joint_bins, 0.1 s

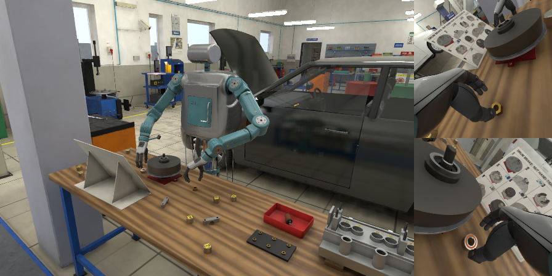R joints 28 32 -48 92 27 -53 20, 482 -155 60, 0 0 -100, 91 42 0, 61, tips 15 10 125, 24 86 126, 7 86 125. L joints 32 50 -53 90 67 -39 -15, 457 238 66, -2 -7 -100, -75 66 -3, 44, tips 15 -17 124, 24 -76 126, 6 -76 125. Torso joints 420. Base. Camera 1424 1064 715, -75 -58 -31, -61 79 1

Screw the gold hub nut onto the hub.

128 128 128 128 128 128 128 163 128 128 128 128 129 128 128 128 128 129 127 126 125 127 128 123 118 128 128 128 128 128 128 128 128 128 128 128 128 128
